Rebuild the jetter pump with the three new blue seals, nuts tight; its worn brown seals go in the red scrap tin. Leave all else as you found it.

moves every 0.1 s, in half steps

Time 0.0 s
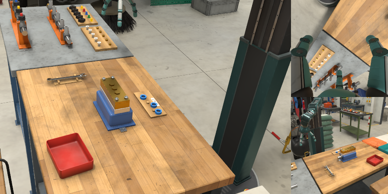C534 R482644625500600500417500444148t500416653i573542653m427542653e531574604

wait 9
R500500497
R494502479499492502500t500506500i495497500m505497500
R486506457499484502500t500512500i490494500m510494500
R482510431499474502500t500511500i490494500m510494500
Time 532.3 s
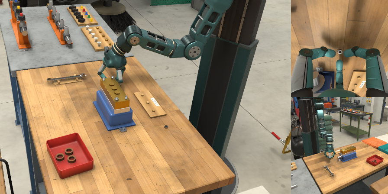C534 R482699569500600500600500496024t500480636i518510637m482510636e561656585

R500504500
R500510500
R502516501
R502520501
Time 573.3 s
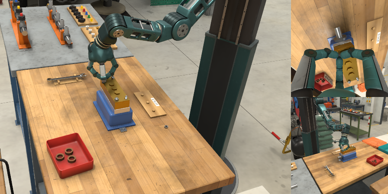C534 R474674534512599500587489452008t500488636i510506636m489506636e539625561

R500500500500618500500t500523479i474485470m527484468
R500500500502618501500
R500500500502618501500
R500500500500618500500
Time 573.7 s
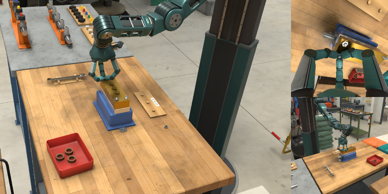C534 R474674534507599491517490402008t500488636i510506636m489506636e530614556

R500500500500612500500
R500500500500570500500
hold
hold
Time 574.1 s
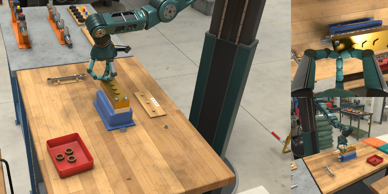C534 R474674534503599489476490404008t500488636i510506636m489506636e525606555

R500500500500500500500
hold
hold
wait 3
R498500499
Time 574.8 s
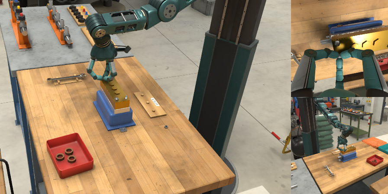C534 R474674534503599489475490404008t500488636i510506636m489506636e524605555

hold
hold
Rt500518484i479487479m522487477
R498500499500498500500t500507495i492495494m509495493
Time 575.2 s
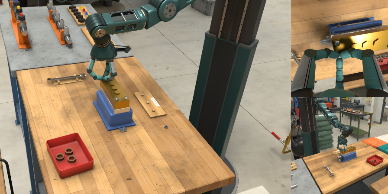C534 R474674534503599489476490403008t500488637i510506636m489506636e524605555

R498500499500496500500t500499500i500500501m500500501
R498500499500492500500t500498500i501501500m499501500
R498500499498468499500t500498500i502501500m498501500
R498502499498438499500t500497500i503501500m497502500
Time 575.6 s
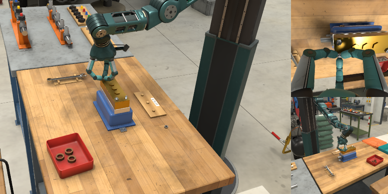C534 R474674534506599489493490401011t500486637i512507636m488507636e525606555

R501502498498410499500i502501500
R501500498498392499500t500498500
R503500500500384500500
R502500501500382500500
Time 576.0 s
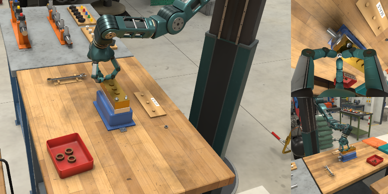C534 R474674533513599496567489427015t500483637i513508636m486508637e533617557

R502502501498382499500i501500500
R500500500498382499500
R500500500501382498500
R502500501503390500500
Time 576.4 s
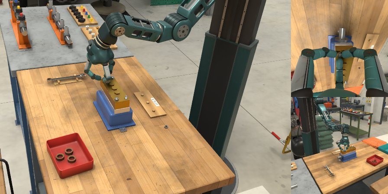C534 R474674533512599508599488506016t500483637i514508636m486508637e540626562

R502500501500432500500
R499500502499476502500
hold
hold
hold
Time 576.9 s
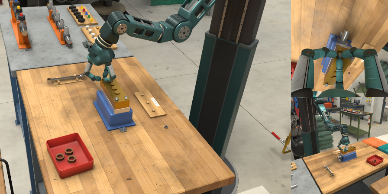C534 R474674534509599510596488526016t500483637i514508636m486508637e541628565

hold
R502500501
hold
R502500501
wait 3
Rt500505500i496498501m505497500
R501502498500506500500
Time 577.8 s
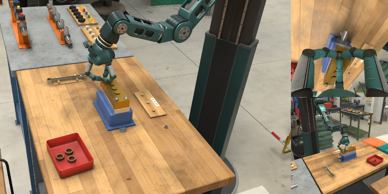C534 R474675534509599510596488525011t500486637i512507637m488507637e542629565

R500502500500532500500t500505500i496498500
R500500500501560498500t500500499i499499499m501499499
R500502500500588497500t500508493i487493489m513493489
R500502500500606500500t500517486i478487478m523487477
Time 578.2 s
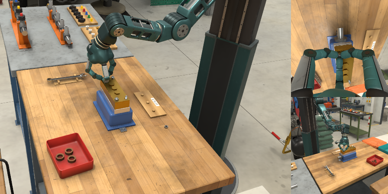C534 R474675534514599504596487474008t500487636i511506636m490506636e539626562

R500500500500616500500t500523479i472484468m528484467
R500500500500618500500i473484469
R500502500500620500500
R502500501502618501500
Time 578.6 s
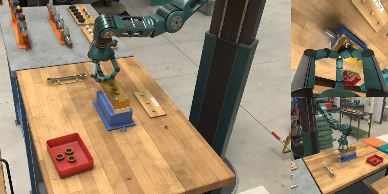C534 R474675534512599491540487409008t500487636i511506636m490506637e532616557

R502500501500618500500
R502500501500610500500
R502500501501568498500
R502500501501524498500
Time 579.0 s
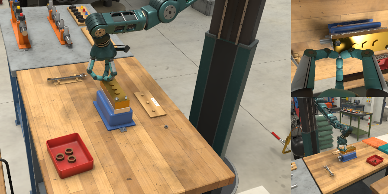C534 R474675534505599487478488403008t500488636i511506636m490506637e525607556

hold
hold
Rt500518484i478487478m523487476
R502500501497496500500t500507496i491495494m509495494
Rt500499500i500500501m500500501
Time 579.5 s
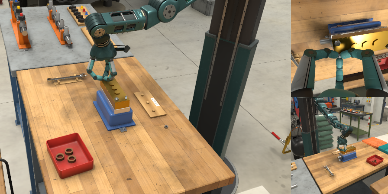C534 R474675534505599487478488403008t500487637i510506636m490506637e525606556

R502500501500490500500t500498500i501501500m499501500
R502502501500466500500t500497500i502501500m498501500
R500502497499436502500t500497500i503502500m498501499
R498502496499408502500t500497500i503502500m498501500
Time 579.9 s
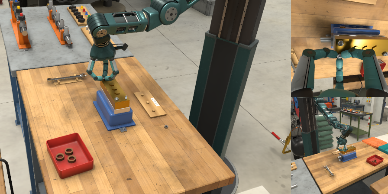C534 R474675534508599488503488401012t500485637i512507636m488507637e527609556

R500500497499390502500i502501500m498501500
R501500498499384502500
R500500500502382501500
R500500500502382501500
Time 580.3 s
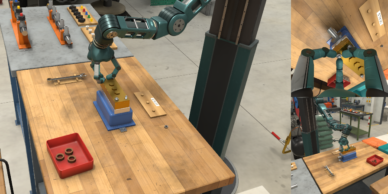C534 R474675534515599498577487437016t500483636i514508636m486508637e535620558

R500502500500382500500
R500500500500382500500
R500500500499390502500
R499500502499432502500t500501500
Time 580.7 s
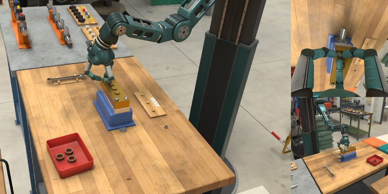C534 R474675533511599510598488518016t500483636i514508636m486508637e541628564

R499500502500476500500
Rm500500499
hold
Rt500503500i498499500m503498500
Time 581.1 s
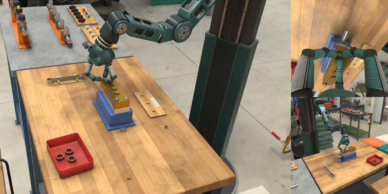C534 R474675534510599511595488529016t500484636i514508636m486508636e541628565

R502500501t500505500i496498500m504498500
R500500503500508500500t500505500m504498500
R500500503500532500500t500505500i500500499m505497500
R502502501500558500500t500504497i495497496m506497496
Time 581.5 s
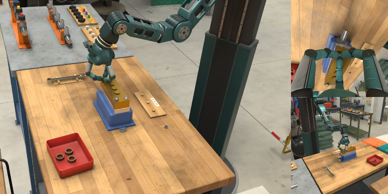C534 R474674534511599509598488518009t500488637i512507637m489506637e541628564

R502502501500586500500t500512490i484491486m516491485
R502502501501608498500t500519482i476486476m524486473
R502502501501618498500t500523478i472484470m527484467
R502500501500618500500
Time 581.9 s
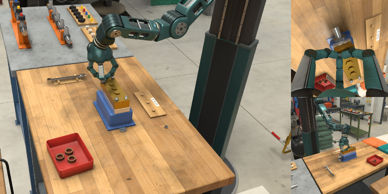C534 R474675534515599499584487447008t500488637i511506635m490506637e536622559

R502502501500618500500
R502502501502620501500
R503502500502618501500
R503500500500610500500
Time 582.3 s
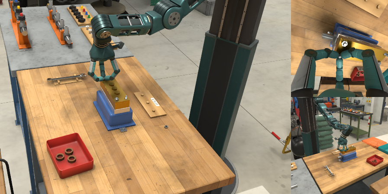C534 R474675534508599489511488401008t500488637i511506636m490506637e528611556

R502500501500568497500
R502500501500524497500
hold
hold
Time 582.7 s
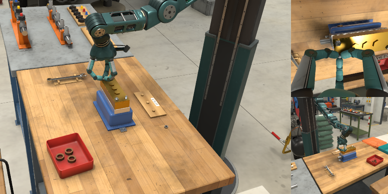C534 R474675534505599487479488403008t500488637i511506636m490506637e525606556

R502500501499496502500t500518483i478487479m523487476
Rt500507495i491495494m509495493
R503500500500496500500t500499500i500500501m500500501
R503502500500492500500t500498500i501501500m499501500
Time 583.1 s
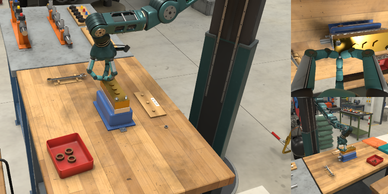C534 R474674534505599487481488403008t500488637i511506636m489506637e525607556

R500502500500476500500t500497500i502501500m498501500
R498502499500454500500t500497500i503502500m498501499
R498502496500424500500t500497500i503502500m498501500
R498500496501396498500i501501500m498501500
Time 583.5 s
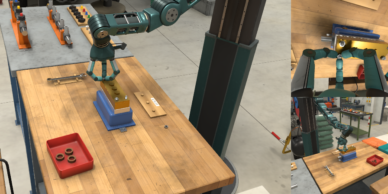C534 R474675534510599490514489402014t500485636i514508636m487508637e528610556

R500500497504382498500t500498501
R500500497504382501500t500498501
R501500498504382501500
R501502498503382503500
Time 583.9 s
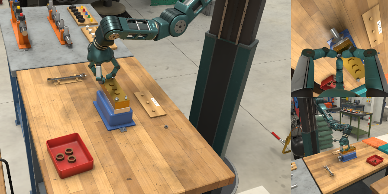C534 R474675534514599504585490449016t500483637i514508636m485508637e537621558

R500502500503382503500t500499500
R502500501503390503500
R499500502502432504500
R502504501502476501500
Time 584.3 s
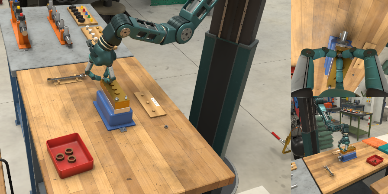C534 R474674534504599514598493519017t500482637i514508636m486508637e544629563

R502504501
hold
Rt500504500i498499501m502499500
Rt500506500i496498501m504498500
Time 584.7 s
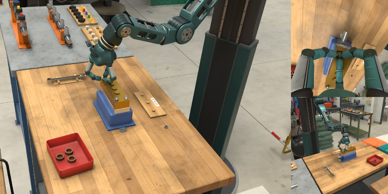C534 R474674534504599514597493521014t500484637i513508636m486508637e544630564

R503506503500506500500
R502506501500524500500t500505500i495497500m504497500
R502506501500544497500t500500499i500500499m504497500
R502506501500576497500t500501499i498499499m501500500
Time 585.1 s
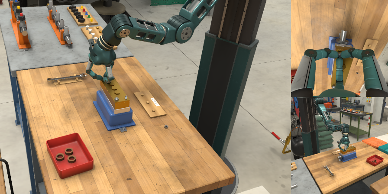C534 R474674534507599511600493498009t500487637i511506637m490506637e543628562

R502508501501606498500t500504497i494497496m504497496
R500506503501618498500
R502504501501620498500
R502504501501622498500t500505497m505497496
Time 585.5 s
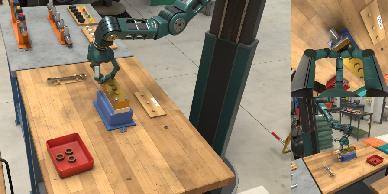C534 R474674534514599501564492424009t500487637i511506637m489506636e534618556

R500504503501614498500t500506497i493496496m506496496
R503504503503572500500t500506496i492495495m507496495
R503504503504528498500
Rt500507495i490494493m509495493
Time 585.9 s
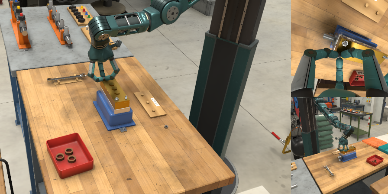C534 R474674534514599496527492404009t500487637i512507637m489506637e527607553

hold
Rt500506496i492495494m508496494
Rt500502499i497498498m503498498
R503506500501498498500t500499500i501500500m499500500
R503506500500482500500t500498500i501501500m499501500
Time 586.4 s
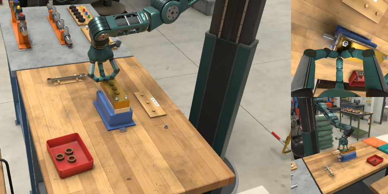C534 R474675534514599496530492405010t500486637i512507637m489507636e526606553

R503504500502462501500t500498500i502501500m498501500
R503504500502434501500t500497500i503502500m497502500
R501502498501408498500
R503502500501396498500
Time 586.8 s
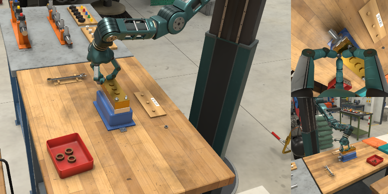C534 R474675533514599504576492435016t500484636i514508636m486508636e533616555

R502502501500394500500t500498501m499501501
R502502504500394500500
R500502503499402502500
R499502502500440503500i500500501
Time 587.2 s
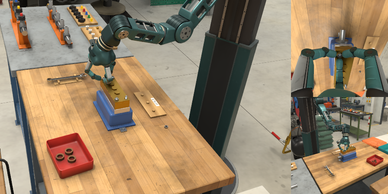C534 R474675534506599512600493503017t500483637i515509636m486508636e542628562

hold
R504504501501496498500t500501500
hold
hold
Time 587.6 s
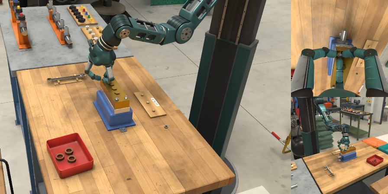C534 R474674534505599513600494507016t500483637i515509637m486508636e543629563

R503506503501504498500
R505506504501510498500
R506506502501536498500
R504506501501566498500m499501501
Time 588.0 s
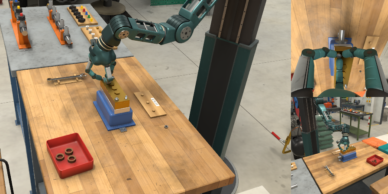C534 R475675534508599511599493489016t500484636i515509637m486508636e542628562

R500506500501592498500
R499504502501602498500m499501502
R499502502503570500500
R503504500502528501500
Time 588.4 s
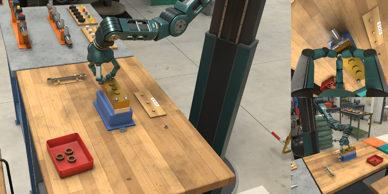C534 R474675534513599505578493438016t500484637i514508636m486508637e535619557

Ri502501501
Ri502501501
Rt500503500i499499501m503498500
R503504500501502498500t500505500i497498501m505497500
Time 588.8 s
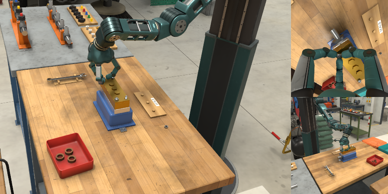C534 R474675534513599505577493437013t500485637i513507636m487507637e536619556

Rt500505500
R501506498500504500500t500500499i496498500
R503506500500508500500t500499499i495497500m500500499
R503506500500532500500t500501499i499499499m502499498
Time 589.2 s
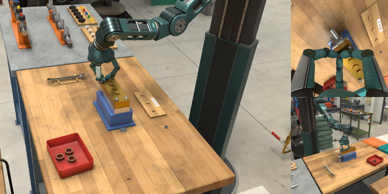C534 R475675534513599504574493433009t500485637i509505637m489507637e535619556

R500506500500562500500t500505498i497498497m506496496
R498506499501590498500
R500504503501602498500
R503504503501568498500t500506497i495497497m506496496
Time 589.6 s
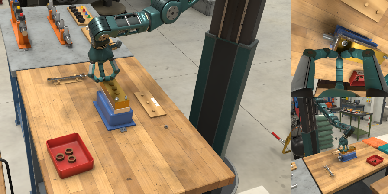C534 R474675534513599495520493402010t500486637i511507636m489506637e526606553

R503504503501526498500i494496497
Ri493496496m507495495
Rt500507496i492495495m508495494
Rt500505497i494496496m506496495
Rt500502499i498499499m502499499
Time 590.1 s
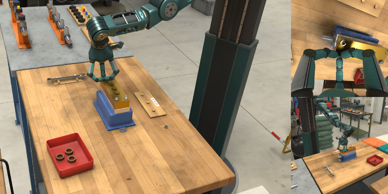C534 R474675534513599495516493401009t500486637i511507636m489506637e524603553

R504506501500492500500t500499500i501500500m499500500
R504506501500460500500t500498500i501501500m499501500
R503504500501424498500t500497500i502501500m498501500
R503504500501400498500i502501500m498501500
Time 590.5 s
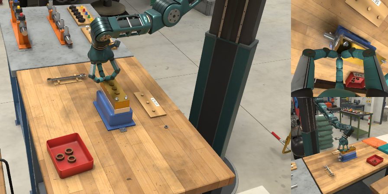C534 R474675534514599499544493410012t500485636i512507636m488507637e529611554

R504504498500386500500i502501500
R503504500500382500500t500498501m498501501
R502504501502390501500m498501501
R500504503502430501500
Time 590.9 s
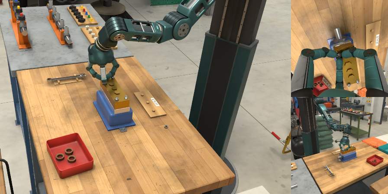C534 R475675534510599510596493473015t500483636i514508636m487507636e540625559

R500504503500474500500
Rt500499501
Rm498501502
R500500500t500496501i503502500m494503502
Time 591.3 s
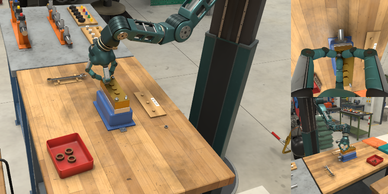C534 R474675534509599511598493484016t500483636i514508636m487508636e541626561

R500484500t500494501m493504502
R504466498m493504501
R520462491500502500500t500500499m498501499
R542472480499504502500t500502499m501499499
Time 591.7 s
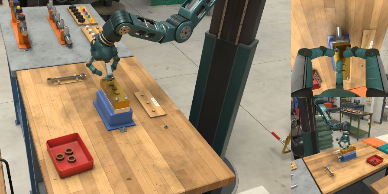C534 R477669532509599510598493483026t500478637i517510636m481511637e542626560

R569490466497508503500m502499499
R588504459495510503500
R597514455495510503500
R595522454497510503500
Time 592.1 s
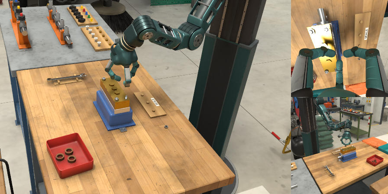C534 R496670523506600506597496476024t500479636i517510636m482510637e553633559

R593528453497512503500
R592532454496512502500
R591536456496510502500
R590542457495510503500
